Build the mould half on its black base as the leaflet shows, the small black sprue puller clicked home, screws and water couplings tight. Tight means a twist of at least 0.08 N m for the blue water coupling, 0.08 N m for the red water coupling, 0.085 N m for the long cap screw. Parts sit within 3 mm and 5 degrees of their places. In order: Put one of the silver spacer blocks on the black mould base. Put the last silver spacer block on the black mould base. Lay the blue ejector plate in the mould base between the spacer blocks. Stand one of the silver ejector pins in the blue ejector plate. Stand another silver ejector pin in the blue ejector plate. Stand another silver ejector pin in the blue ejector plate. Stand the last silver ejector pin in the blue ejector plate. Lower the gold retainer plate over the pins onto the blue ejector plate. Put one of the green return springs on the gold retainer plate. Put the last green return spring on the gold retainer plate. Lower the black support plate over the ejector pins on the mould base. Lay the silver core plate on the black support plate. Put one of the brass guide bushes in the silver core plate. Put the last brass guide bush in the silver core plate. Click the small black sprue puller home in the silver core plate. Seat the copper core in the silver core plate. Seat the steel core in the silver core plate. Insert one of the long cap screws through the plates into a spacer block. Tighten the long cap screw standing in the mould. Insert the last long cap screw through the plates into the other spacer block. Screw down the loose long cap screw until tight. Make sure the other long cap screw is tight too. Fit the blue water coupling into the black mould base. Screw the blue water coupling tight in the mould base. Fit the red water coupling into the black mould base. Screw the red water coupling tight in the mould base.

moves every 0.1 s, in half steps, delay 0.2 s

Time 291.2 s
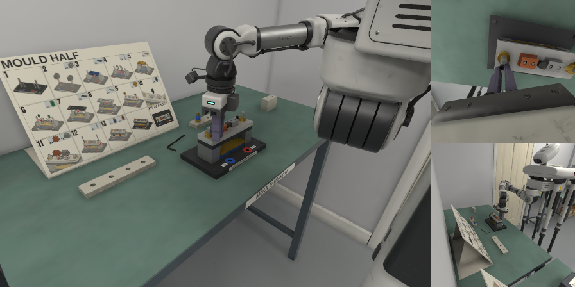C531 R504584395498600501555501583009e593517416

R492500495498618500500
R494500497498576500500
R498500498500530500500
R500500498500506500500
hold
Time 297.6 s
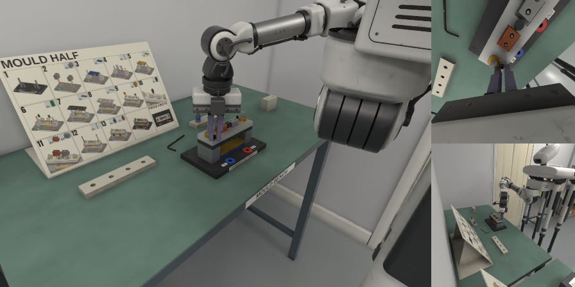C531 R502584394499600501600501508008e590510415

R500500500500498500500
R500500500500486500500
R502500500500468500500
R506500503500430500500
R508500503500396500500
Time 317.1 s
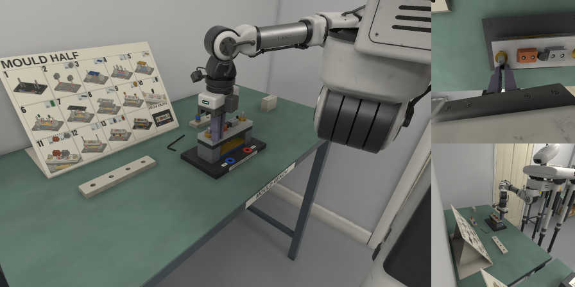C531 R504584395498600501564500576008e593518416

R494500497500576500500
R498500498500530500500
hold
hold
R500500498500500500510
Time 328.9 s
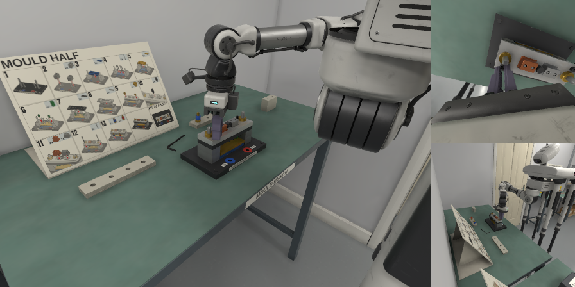C531 R504584396499600501527500596008e593521416

R494500495500602500500
R494500495500602500500
R494500497500594500500
R496500498500560500500
R498500500500524500500
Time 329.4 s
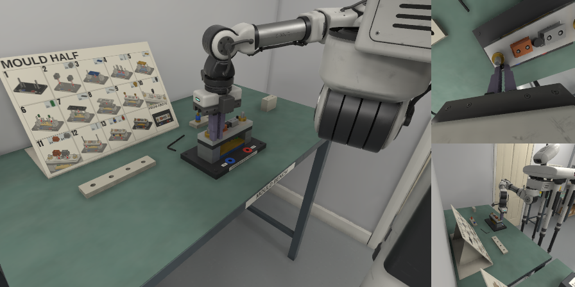C531 R503584395499600501591501542007e591514416

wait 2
R500500500500500500510
R500500500500500500506
R500500500500496500500
R500500500500484500500
R502500500500452500500
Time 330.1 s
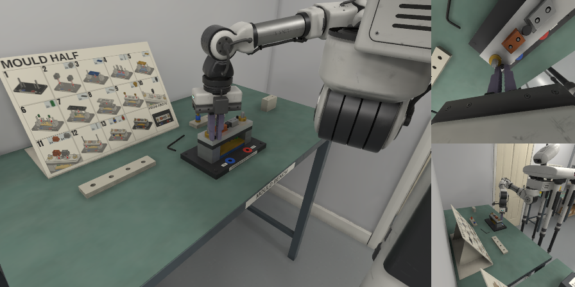C531 R503584394499600501597501525007e591513415

R504500502500420500500
R506500505500404500500e512536505
R504500504498400500500
R504500504500400500500
R504500504500406500500
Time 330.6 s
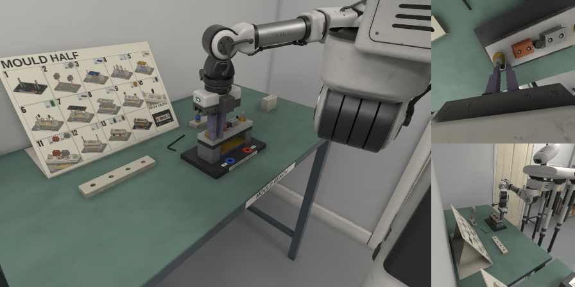C531 R504584395499600501568500574013e592519416

R502500504500438500500
R500500502
hold
hold
R500500500500500500486
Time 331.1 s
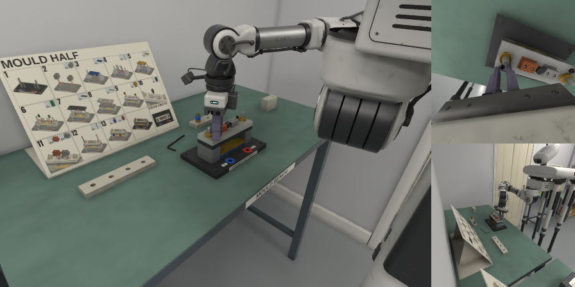C531 R504584396499600500520500598013e593522417

R500500500500502500500
R500500500500506500500
R500500498500514500500
R498500496500546500500
R498500496500580500500
R497500494500598500500
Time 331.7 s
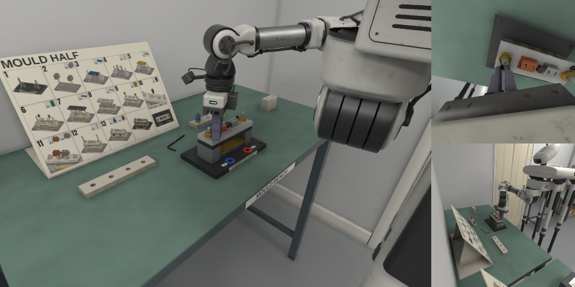C531 R504584396499600501534500594007e593521417

R497500494500602500500
R494500495500602500500e494476497
R494500495500596502500
R496500498500562502500
R498500498500526500500
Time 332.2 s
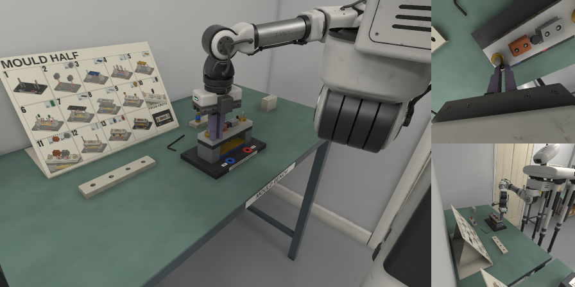C531 R503584395499600501593501536008e591514416

hold
hold
R500500500498500500510
R500500500500500500506
R500500500500496500500
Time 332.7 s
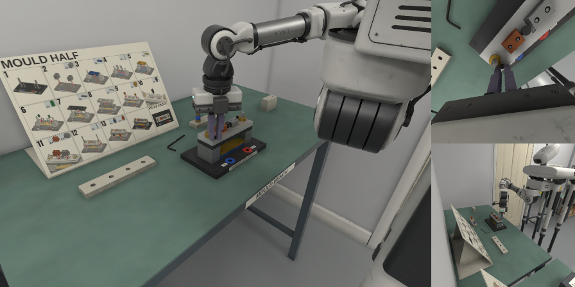C531 R503584394499600501597501525008e591513415

R500500500500484502500
R502500502500452500500
R504500502500420500500
R504500502500402500500
R506500505500400500500
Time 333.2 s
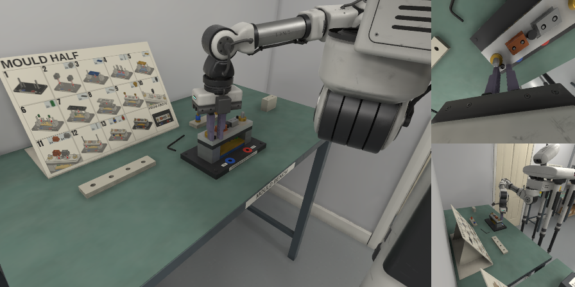C531 R503584395499600501589501546014e591514416

R506500505500400500500
R502500504500406500500
R500500504500438500500
R500500502500474500500
hold
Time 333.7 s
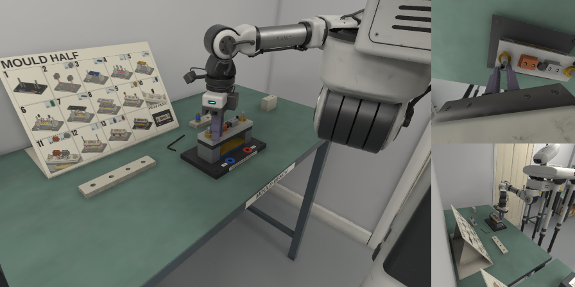C531 R504584396499600500525500597014e593521416

hold
R500500500500502500486
hold
R500500500500506500500
R500500498500514500500e496506502
R498500496500546500500
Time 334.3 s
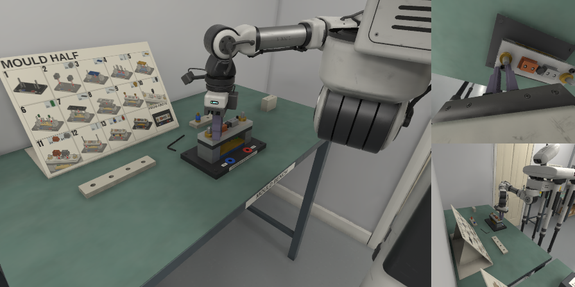C531 R504584396499600500520500598009e593522417

R496500496500580500500
R497500494500598500500
R497500494498600500500
R496500496498600500500
R494500495500596500500
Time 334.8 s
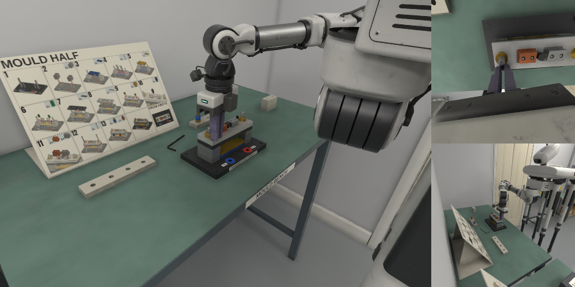C531 R503584395499600501564500577008e592519416

R496500498500564500500
hold
hold
hold
R500500500500500500510
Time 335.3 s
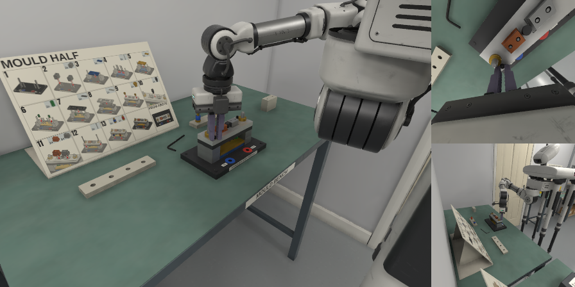C531 R503584394499600501597501525008e591513415

R500500500500500500506
hold
hold
hold
hold
hold
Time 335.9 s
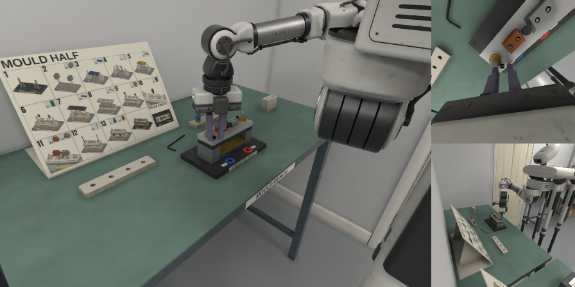C531 R503584394499600501597501525014e591513415

hold
R500478500
R504454504
R510436521500496500500
R520434540500488500500e534494479
R529452565500472500500e544518482
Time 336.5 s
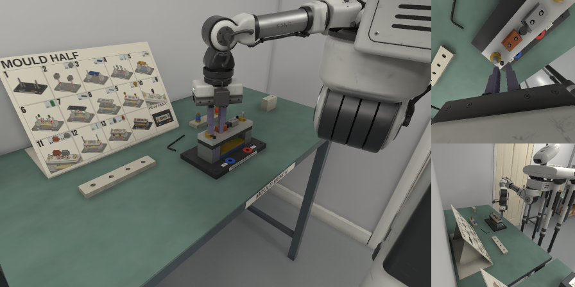C531 R503578395499600501597501525014e592511414

R537474586500456500500
R542492599500450500500
R544500599500452500500
R543516593500454500500
R538532582500458500500
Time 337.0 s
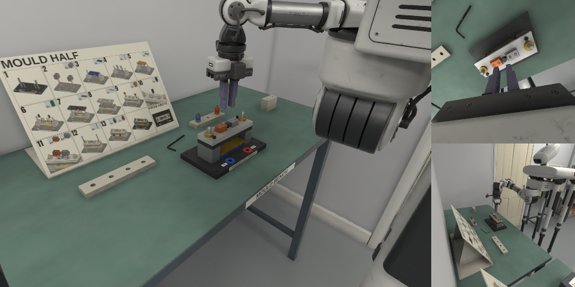C531 R512569415498600500584501554014e602516410

R526554559502474500500
R515564534502490498500
R505556513
R500538502
R500520498
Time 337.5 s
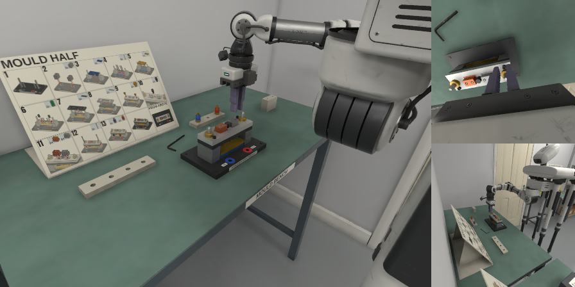C531 R519581430499600500569501572014e608527409

R500508500
hold
hold
hold
hold
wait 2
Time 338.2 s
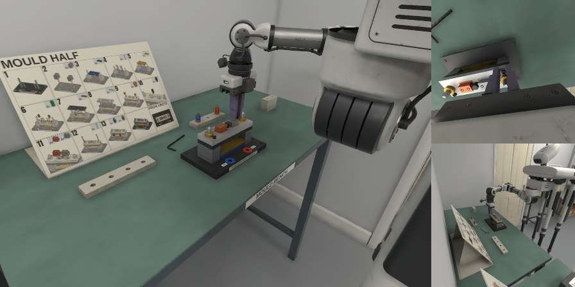C531 R519584430499600501569500572014e608528409

R500500498500480502500
R498500496500460502500
R498500496500450500500
R498500496500450500500
R498500496500452500500
R500500498500456500500
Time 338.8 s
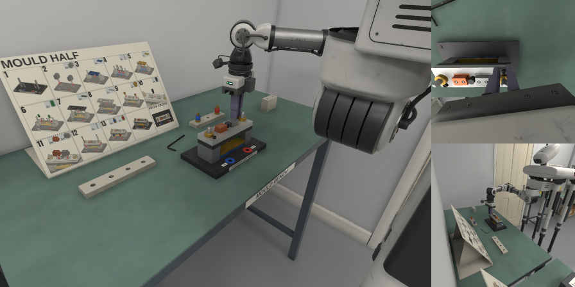C531 R519584430499600500548500588014e608529409

R500500498500466500500
R500500500500480500500
R500498500500492500500
hold
hold
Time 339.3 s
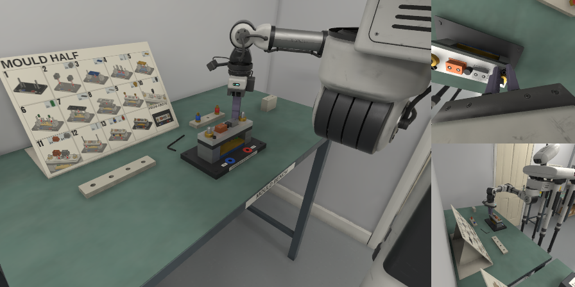C531 R519584429499600500520500598014e608530409

hold
R500502500500500500486
R500502500500502500500
R500500500500506500500
R500500500500514500500
R500500502500546500500e500500500
R502500502500578500500
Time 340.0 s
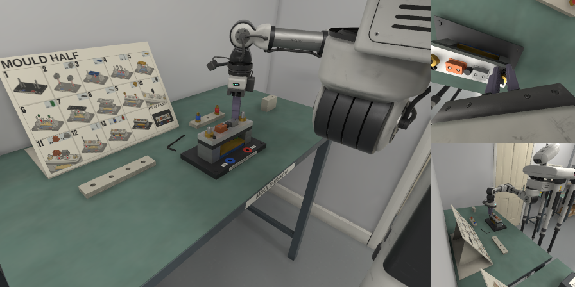C531 R519584429499600500521500598012e608530409

R502500504500598500500
R504500502500602500500
R504500502498602500500
R504500502498596500500
R502500502500562500500
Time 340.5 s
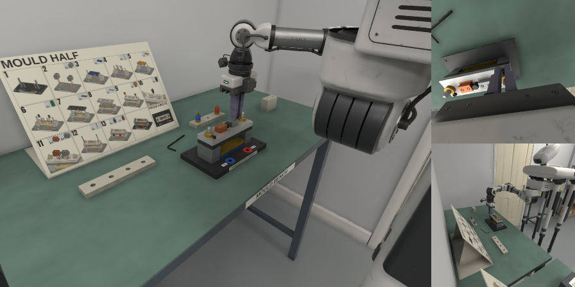C531 R519584430499600501581500558008e608527408

R502500500500526500500
hold
hold
R500500500500500500510
R500500500500498500506
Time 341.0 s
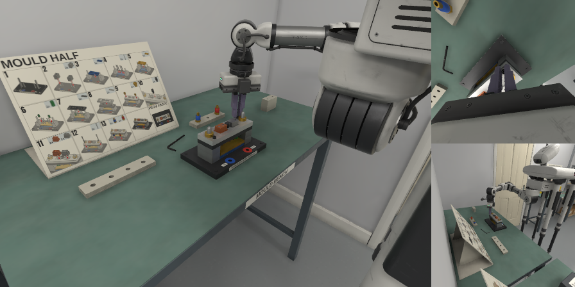C531 R520584431499600501597501525007e608525408

R500500500500494500500
R498500500500484500500
R496500498500454500500e500516504
R496500498500422500500
R496500498500402500500
R496500496500398500500
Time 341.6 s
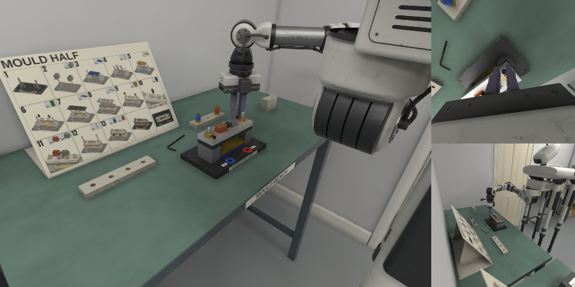C531 R519584430499600501592501539013e608526408

R496500496500400500500
R496500496500406500500
R498500496500438500500
R500500498
hold
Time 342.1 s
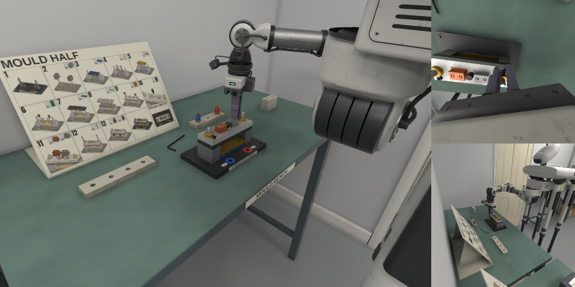C531 R518584429499600500524500597013e608530409

hold
R500500500500500500486
R500500500500502502500
R500500500500506500500
R500500500500514500500
R502500502500546500500
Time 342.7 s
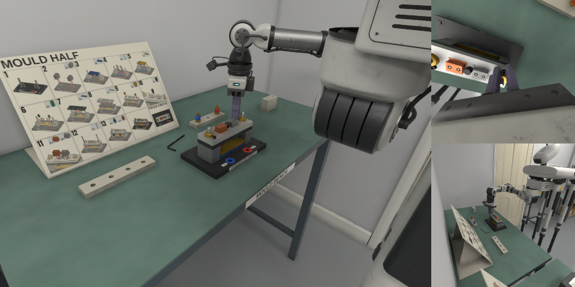C531 R518584429498600500521500598008e608530409

R502500502500580500500
R504500504498598500500e500490498
R504500504498602500500
R504500502500602500500
R504500502500596500500
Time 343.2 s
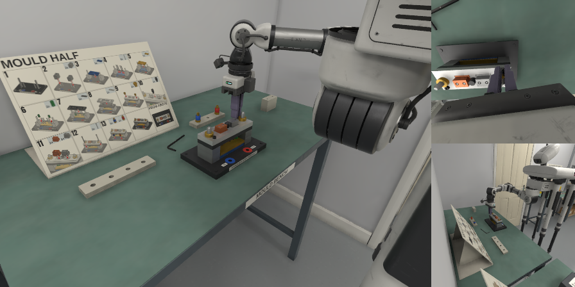C531 R519584430499600501563500578008e608528409

R504500500500562500500
hold
R500500500500504500500
hold
R500500500500500500510
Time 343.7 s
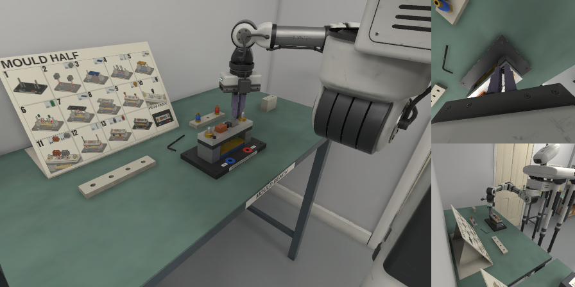C531 R520584430499600501597501525007e609525408

R500500500500500500506
R500500500500498500500
R500500500500494500500
R498500500500484500500
R496500500500454500500
R496500498500422500500e500518504
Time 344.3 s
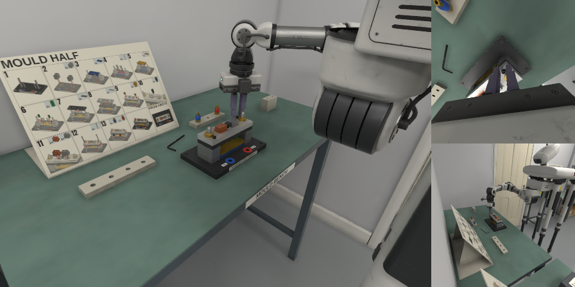C531 R520584430499600501596501528013e609525408

R496500498500404500500
R496500496500400500500
R496500496502400500500
R496500496500406500500
R498500496500438500500
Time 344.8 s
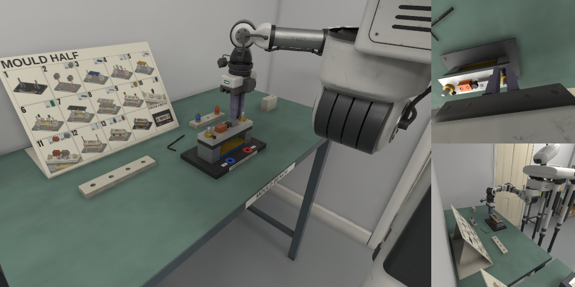C531 R519584430499600500561500580013e608529409

hold
hold
R500500500500500500500
hold
R500500500500500500486
hold
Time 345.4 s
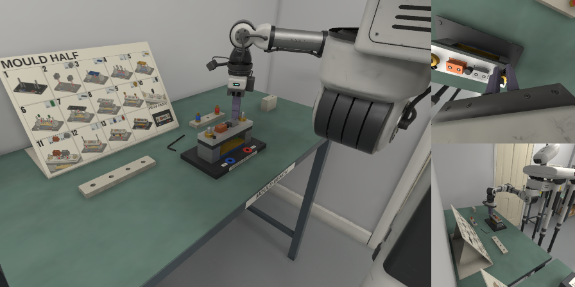C531 R518584429499600501520500598013e608530409

R502500500500502500500
R502500502500506500500
R500500502500516500500
R500500502500546500500
R502500504500578500500e498494500
R504500504498598500500
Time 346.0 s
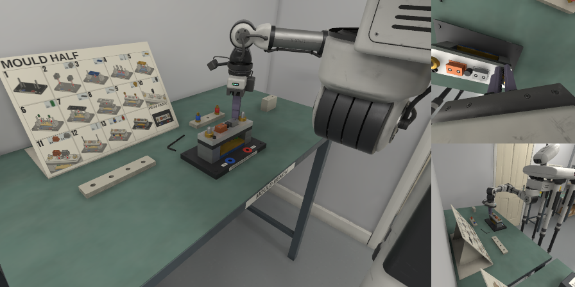C531 R519584430499600501534500594008e608530409

R504500504498602500500
R504500502500602500500
R504500502500596500500
R504500500500562500500
R502500500500524500500
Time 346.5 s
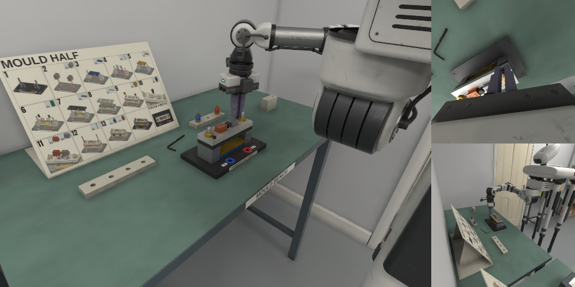C531 R519584431499600501590501543008e608527408

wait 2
R500500500500500500510
R500500500500500500506
R500500500500496500500
R498500500500484500500
R498500500500452500500
R496500500500420500500
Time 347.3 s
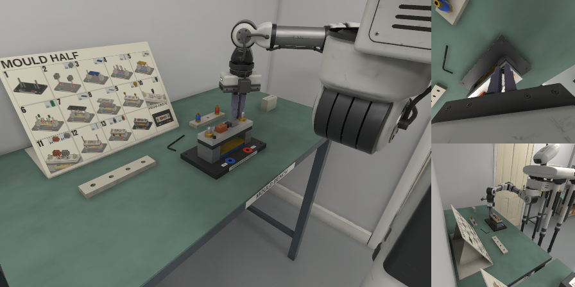C531 R520584431499600501596501527011e608526408

R496500498500404500500e495520506
R494500495500400500500
R497502494500400500500
R498500496500406500500
R500500496500438500500
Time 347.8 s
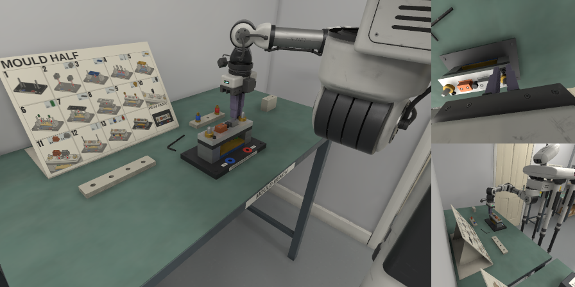C531 R519584430499600500553500585013e608529409

hold
hold
hold
R500500500500500500486
R500500502500502500500
R500500502500506500500
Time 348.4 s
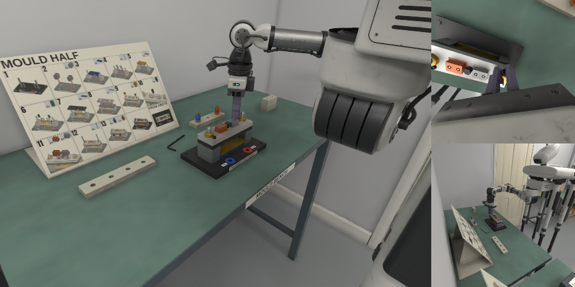C531 R519584429499600500520500598013e608530409

R500500500500514500500
R500500502500546500500
R502500504500580500500
R504500504500598500500e504492496
R504500504500602502500
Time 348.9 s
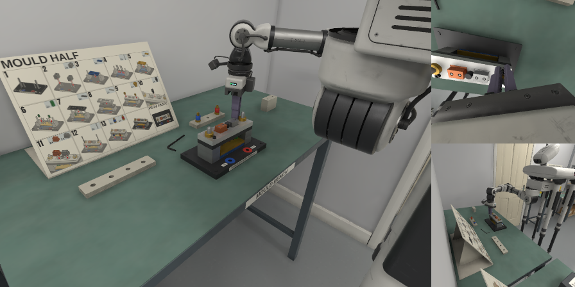C531 R519584430499600501548500587008e608529409

R504500504500602502500
R504500502500596500500
R504500500500562500500
R502500500500524500500
hold
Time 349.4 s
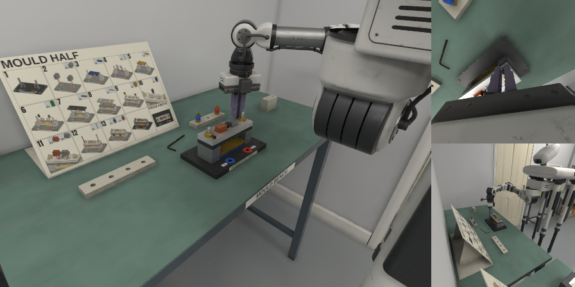C531 R520584431498600501596501527008e609526408

hold
R500500500500500500510
R500500500500498500506
R500500500500494500500
R498500500500484500500
R496500500500454500500
R496500498500422500500
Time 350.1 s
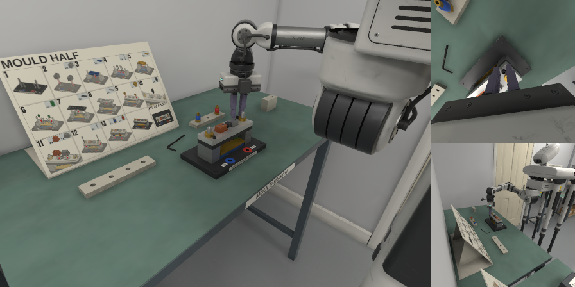C531 R520584431498600501596501528013e609526408

R496500498500404500500
R496500496500400500500
R496500496500398500500e495520506
R497500494500404500500
R498500496500438500500
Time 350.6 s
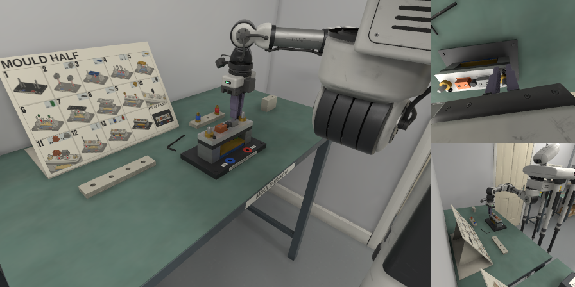C531 R519584430498600500554501584013e608528409

hold
hold
hold
R500502500500500500486
R500502500500502500500
R500500500500506500500
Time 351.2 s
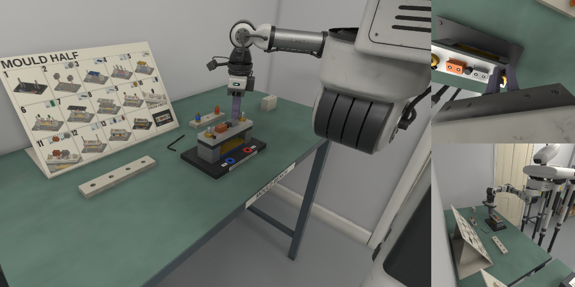C531 R518584429498600500520500598013e608531409

R500500502500516500500
R502500504500546500500
R502500504500578500500
R504500504500598500500
R504500504500602500500e504490496
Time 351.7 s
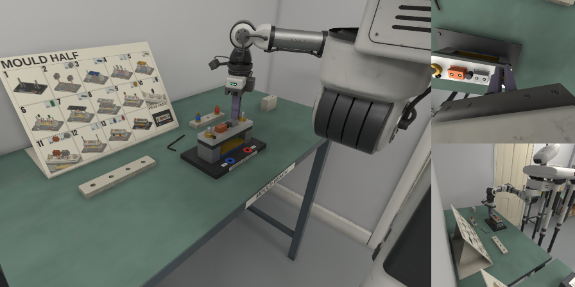C531 R519584430498600501548500588008e608529409

R506500503500602500500
R506500503500596500500
R504500502500562500500
R502500502500524500500
hold
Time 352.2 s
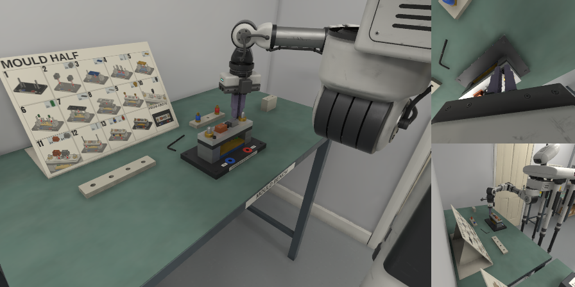C531 R520584431498600501596501527008e609526408

hold
R500500500500500500510
R500500500500500500506
R500500500500494500500
R500500500500484500500
R496500500500454500500
R494500497500422500500
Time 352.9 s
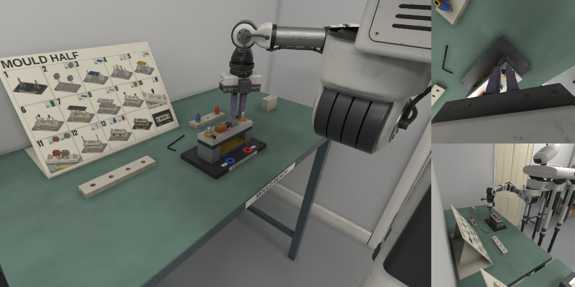C531 R520584431498600501596501530013e609526408

R494500497500402500500
R496500496500398500500
R498500496500400500500
R499500494500406500500
R498500496500438500500e500514502
